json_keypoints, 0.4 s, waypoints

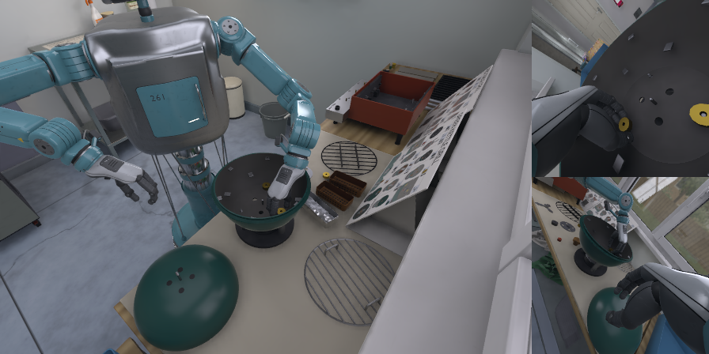R 479 -139 1003, 6 8 -99, 54 84 10, 33, tips 15 23 124, 23 71 125, 7 71 125. L 582 202 905, 5 5 -100, -53 85 2, 27, tips 14 -26 124, 24 -68 125, 6 -69 125. Base. Camera 1033 8 1492, -69 23 -68, 37 93 -5
{"right": {"points": [472.5, -149.0, 1122.1, 464.8, -161.1, 1000.0, 493.4, -116.7, 1005.4], "thumb": [14.6, 22.9, 124.1], "index": [23.3, 70.9, 125.3], "middle": [6.9, 71.0, 124.9]}, "left": {"points": [576.5, 195.7, 1024.6, 569.8, 221.7, 905.3, 594.9, 181.7, 904.5], "thumb": [14.1, -26.5, 124.2], "index": [23.9, -68.4, 124.8], "middle": [6.2, -68.9, 124.7]}, "base": [0.0, 0.0, 0.000]}

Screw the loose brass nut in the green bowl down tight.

{"right": {"points": [472.8, -148.5, 1121.4, 465.6, -161.1, 999.4, 494.0, -116.9, 1004.6], "thumb": [14.7, 22.8, 124.1], "index": [23.3, 71.2, 125.3], "middle": [6.9, 71.1, 124.8]}, "left": {"points": [574.8, 192.3, 1028.7, 556.3, 198.7, 907.9, 604.1, 193.5, 909.9], "thumb": [14.3, -25.7, 124.2], "index": [23.8, -68.6, 124.8], "middle": [6.2, -68.3, 124.6]}, "base": [0.3, -0.1, 0.000]}
